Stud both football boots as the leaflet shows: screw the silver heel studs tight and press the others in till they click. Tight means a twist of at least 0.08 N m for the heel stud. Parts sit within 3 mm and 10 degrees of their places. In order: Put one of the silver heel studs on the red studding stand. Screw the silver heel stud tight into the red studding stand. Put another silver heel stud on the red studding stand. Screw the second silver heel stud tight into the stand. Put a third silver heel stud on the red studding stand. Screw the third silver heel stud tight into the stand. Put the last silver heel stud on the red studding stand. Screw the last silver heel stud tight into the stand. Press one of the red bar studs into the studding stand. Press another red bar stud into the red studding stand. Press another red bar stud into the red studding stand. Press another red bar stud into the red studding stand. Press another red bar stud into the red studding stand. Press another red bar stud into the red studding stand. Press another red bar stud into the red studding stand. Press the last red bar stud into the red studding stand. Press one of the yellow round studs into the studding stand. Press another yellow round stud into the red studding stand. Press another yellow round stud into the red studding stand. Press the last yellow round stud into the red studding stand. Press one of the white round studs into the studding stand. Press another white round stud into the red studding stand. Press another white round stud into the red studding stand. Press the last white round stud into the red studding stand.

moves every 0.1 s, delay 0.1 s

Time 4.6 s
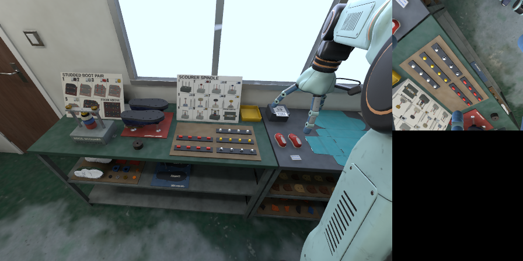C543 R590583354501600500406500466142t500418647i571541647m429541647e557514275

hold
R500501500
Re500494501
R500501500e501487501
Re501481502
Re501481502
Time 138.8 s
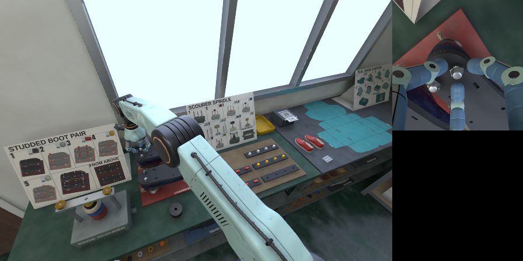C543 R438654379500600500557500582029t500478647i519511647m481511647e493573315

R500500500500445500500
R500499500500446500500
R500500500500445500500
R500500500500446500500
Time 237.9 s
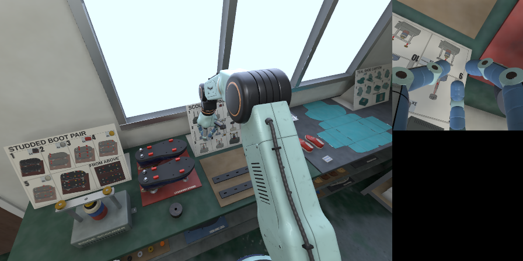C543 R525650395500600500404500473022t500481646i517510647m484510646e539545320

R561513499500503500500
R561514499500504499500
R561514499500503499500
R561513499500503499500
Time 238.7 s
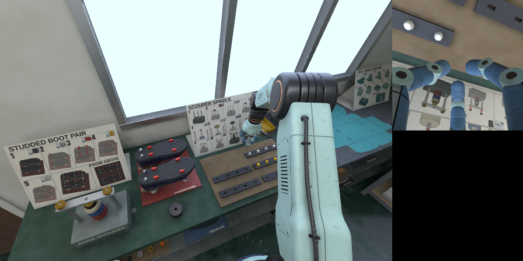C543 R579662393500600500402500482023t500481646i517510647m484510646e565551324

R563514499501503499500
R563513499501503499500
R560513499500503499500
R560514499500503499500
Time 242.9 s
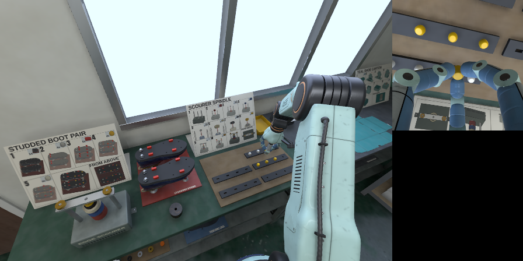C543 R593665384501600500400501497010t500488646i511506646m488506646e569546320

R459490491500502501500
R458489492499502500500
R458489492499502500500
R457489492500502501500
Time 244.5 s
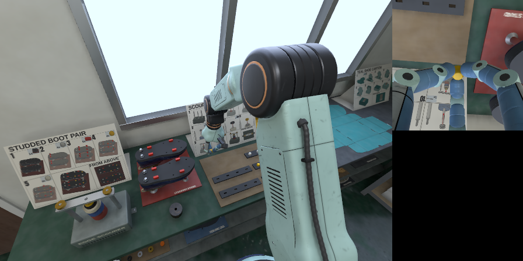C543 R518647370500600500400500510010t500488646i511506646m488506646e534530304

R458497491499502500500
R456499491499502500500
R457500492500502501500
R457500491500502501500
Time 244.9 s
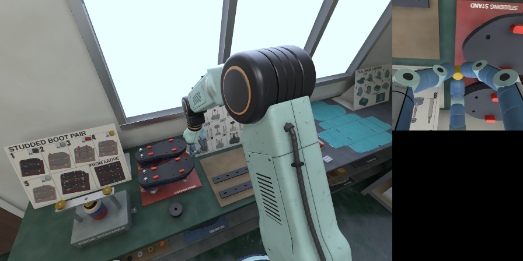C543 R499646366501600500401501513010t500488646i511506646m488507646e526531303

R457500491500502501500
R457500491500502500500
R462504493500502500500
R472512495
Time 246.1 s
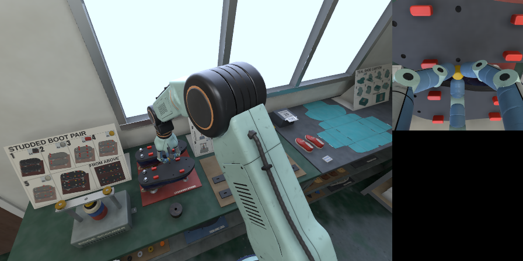C543 R475652361500600500401500517010t500488646i511506646m488507646e515538304

R500507499
R500505500
R500505500
hold
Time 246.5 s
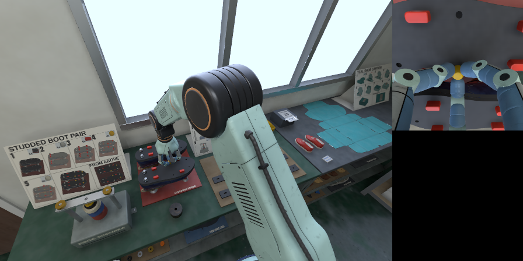C543 R475655360500600500401500517010t500488646i511506646m488507646e514539305

hold
R500504500t500511494i484491490m515491491
R500507500t500518490i476487483m522487484
R500509500t500519489i475486482m524486483
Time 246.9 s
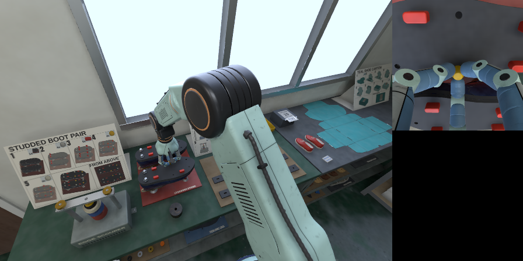C543 R475655360500600500401500517010t500488646i511506646m488507646e514539305

R500510500
R501510500i475486482
R501509500
R501506500
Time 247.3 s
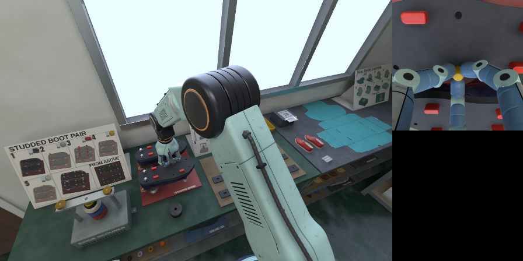C543 R475656361500600500401500517009t500489645i511506646m489507645e514539306

R501502500
R501499500
R501497500
hold
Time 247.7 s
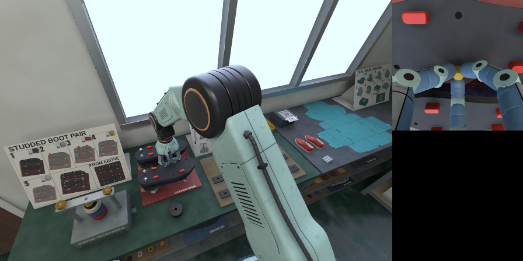C543 R475655360500600500401500517008t500489645i511506646m489507645e514538305

Rm524486482
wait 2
R500499500t500509495i487492492m513492492
Rt500501500i499500500m501500500
R501500500t500498500i502501500m498501500
R501498501t500496500i503502500m497502500
R503486501m497501499
R510476502m498501500
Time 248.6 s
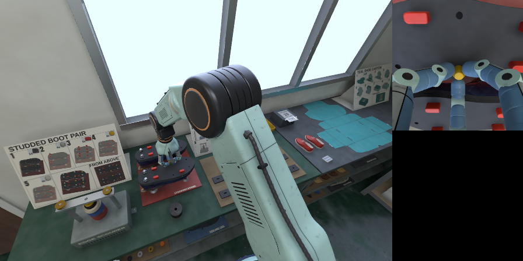C543 R476654360500600500401500517015t500486646i514508646m486509646e515537304

R531480505t500497500i502501500
R551490510i502501500m499500501
R561495513t500497501i502501500m499500501
R564498513
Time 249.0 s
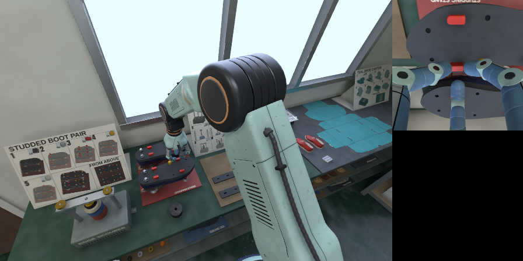C543 R491647363500600500401500517020t500482646i516509646m484509646e526531302

R564501512m499500500
R564503512
R564507512
R563511513
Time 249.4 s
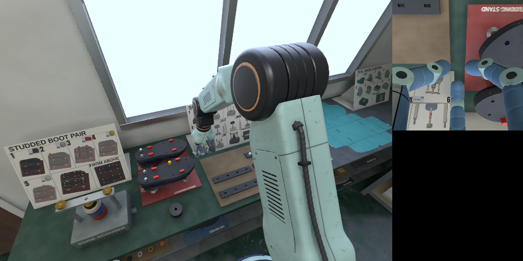C543 R519648368499600500401499517022t500481647i516510646m483509646e537530305

R562514512
R561516512
R561517512501501499500
R561518512
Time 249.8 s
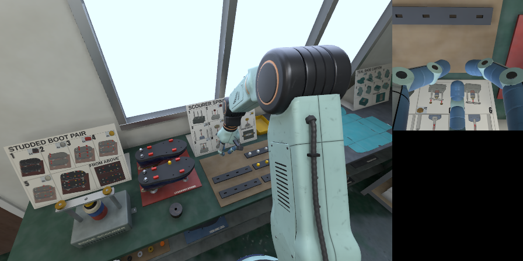C543 R546654373499600499401499517022t500481647i516510646m483509646e549533311

R562517512
R561516512
R562517512
R561518512
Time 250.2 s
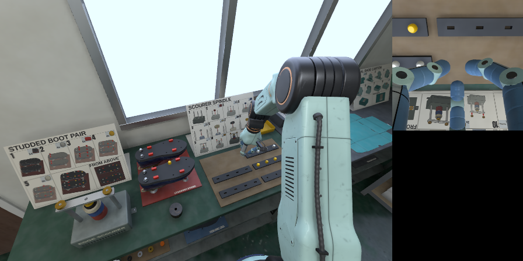C543 R574661378499600500402499517022t500481647i516510646m483509646e562541317

R560517512
R561517512
R562517512
R556518512
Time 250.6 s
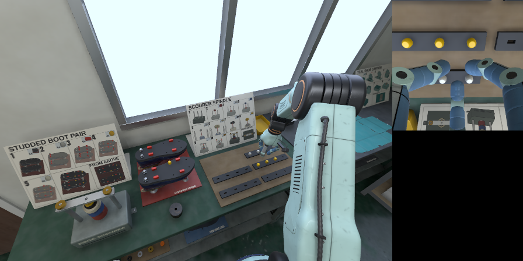C543 R601669383499600500402500517022t500481647i516510646m483509646e577552323

R540522508
R521524504
R506515502
R501506501
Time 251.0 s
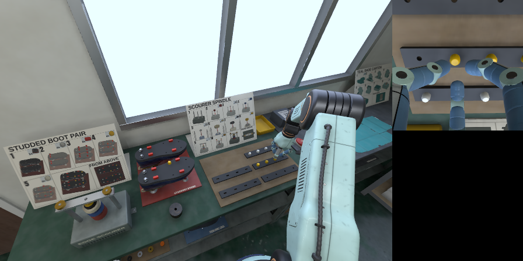C543 R616678386500600500402500517022t500481647i516510646m483509646e584562326

hold
hold
R499508500
R499515500
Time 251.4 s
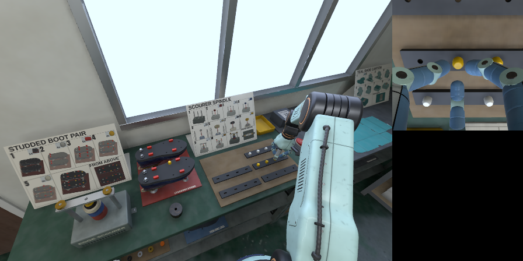C543 R616679386500600500402500517022t500481647i516510646m483509646e584563326

R500515500
R500509500
R500505500
hold
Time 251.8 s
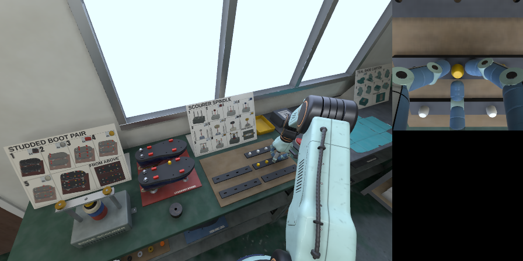C543 R615684386500600500402500517022t500481647i516510646m483509646e585566327

hold
Rt500505500i496498500m504498500
hold
Rt500505500i496498500m504498500
Rt500505500i496497500m504498500
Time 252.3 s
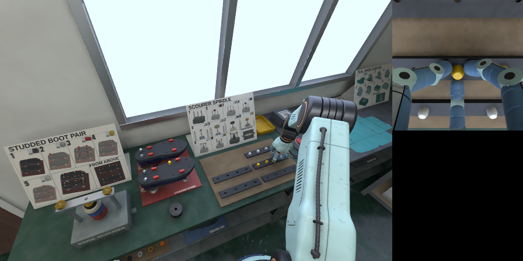C543 R616684386500600500402500517014t500486647i513508647m486508647e585566327

Rt500501500i498499500m504498500
Rt500503498i496498498m504498498
Rt500507496i491495495m509495495
Rt500511494i487492491m513493491
R500499500i487492492m513493492
R500495500
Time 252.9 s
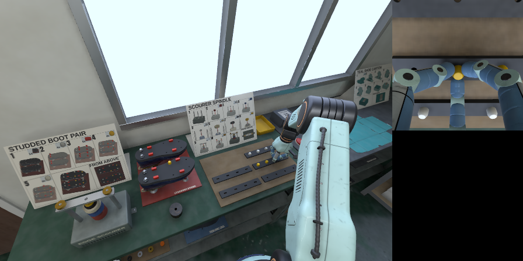C543 R615684386500600500402500518011t500487646i512507646m488506646e585566327

R500490500
R498481499m512493493
R494474499
R480475499500501500500
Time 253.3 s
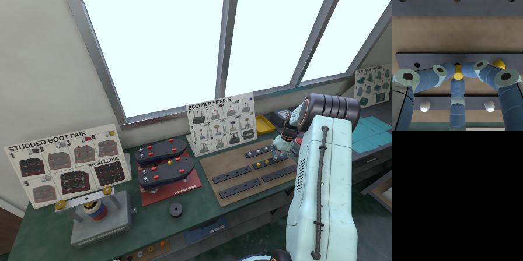C543 R615678386500600500402500518010t500488646i512507646m488506646e583560325

R467479498500502500500
R459484498499502500500
R459487497499502500500
R458488497500502501500
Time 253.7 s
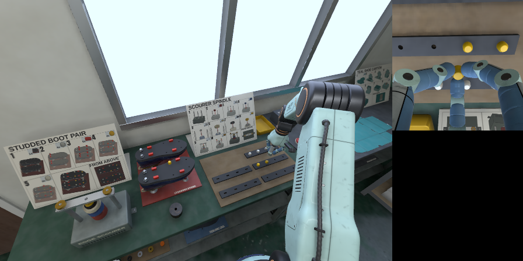C543 R601670385501600500402501520010t500487646i512507646m488506646e573551323

R457488497500502501500
R456488497499502500500
R457488497499502500500
R457488497500502501500
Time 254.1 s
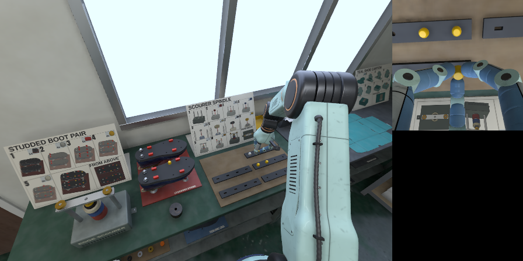C543 R582664384501600500403501523010t500488646i512507646m488506646e563544320

R458489497500502501500
R458489497499502501500
R458488497499502500500
R457488497500503500500
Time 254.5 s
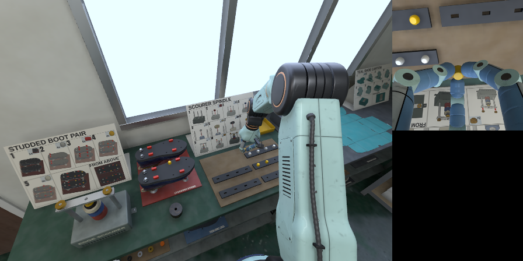C543 R563659383500600500404500526010t500487646i512507646m488506646e554540317

R458488497
R458488497500502501500
R457488497500502501500
R458489497499502501500
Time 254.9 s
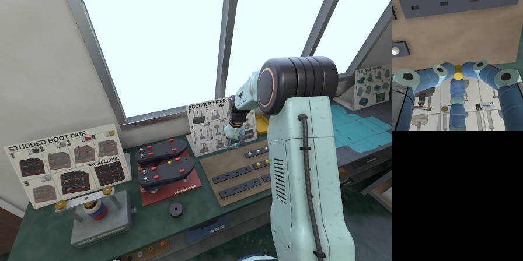C543 R544654382501600500405500530010t500487646i512507646m488506646e545536314

R458489497499502500500
R457489497500502500500
R457489497500502501500
R457491497500502501500
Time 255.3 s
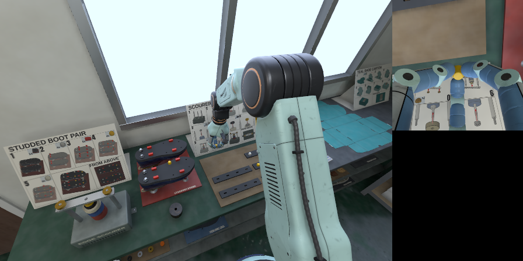C543 R525649381501600500406501533010t500488646i512507646m488506646e537535311

R457493497500502500500
R456495497500502500500
R456497497500502501500
R457499497500502501500
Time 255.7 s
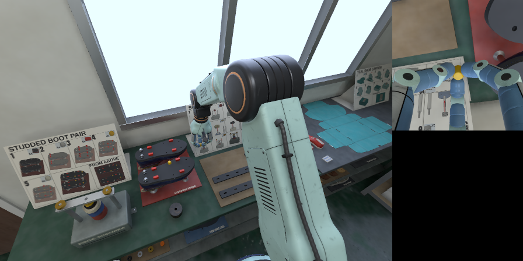C543 R506646379501600500407501536010t500488646i512507646m488506646e528537310

R457499497500502501500
R456500496500502500500
R456500496500502500500
R456500497500502501500
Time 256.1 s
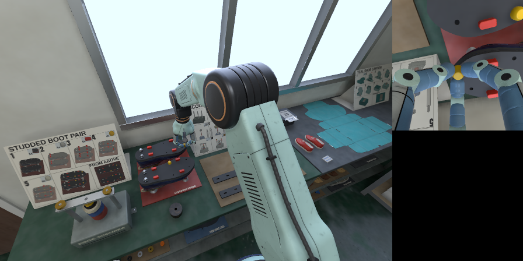C543 R487646378501600500408501539010t500488646i512507646m488506646e519541311

R458501497500502501500
R467508497
R478514498500501500500
R490511500
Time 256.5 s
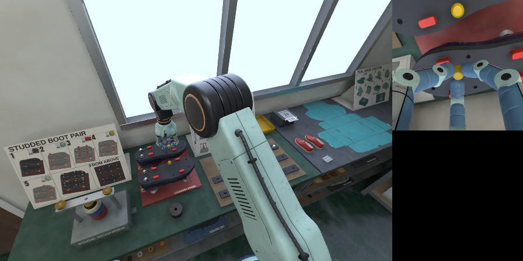C543 R471648377501600500409501541010t500488646i512507646m488506646e512547312

R497504500
R500500500500500501500
hold
R500501500
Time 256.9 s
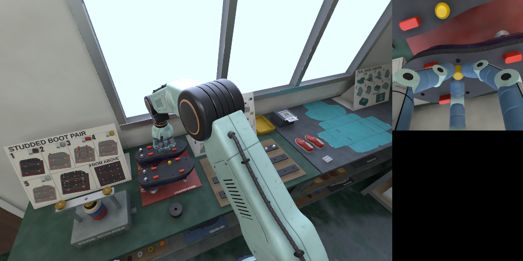C543 R469650377500600500409500542010t500487646i512507646m488506646e511548312

R501506499
R501511498
R501511499
R500508499
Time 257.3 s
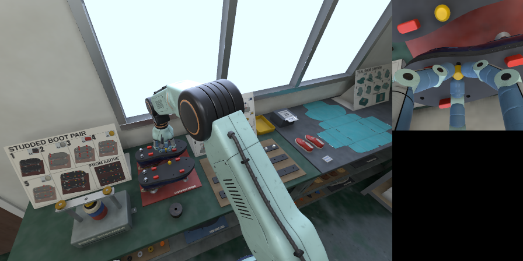C543 R469653376500600500409500541010t500488646i512507646m488506646e511549313

R500506499
R500504500
R500503500
hold
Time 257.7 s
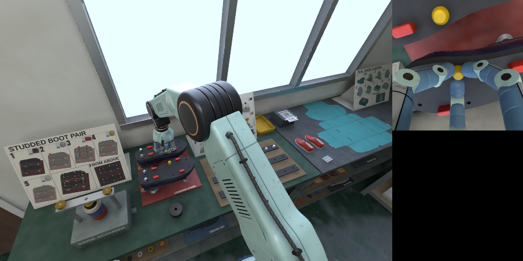C543 R469655376500600500409500541010t500488646i512507646m488506646e510550313

hold
R500504500t500515492i480489487m518489488
R501507500t500519489i476486482m523486483
R501509500i475486482
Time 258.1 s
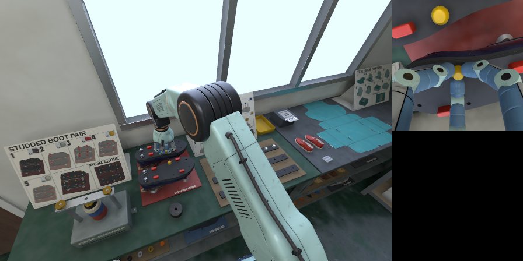C543 R469656376500600500409500541010t500488646i512507646m489506645e510550313

R500510500
R500510500t500519489i476486483m524487483
hold
R500507500
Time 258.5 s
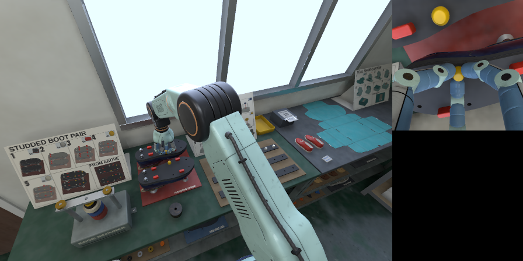C543 R469656377500600500409500541009t500489645i511507645m489506645e510550314

R500503500
R500499500
R500497500
hold
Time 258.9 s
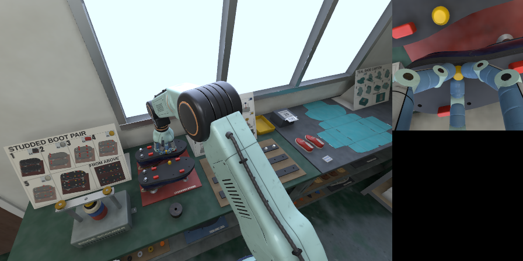C543 R469655376500600500409500541009t500489645i511507645m489506645e511550313

hold
hold
R500502500
R500503500
R500503500
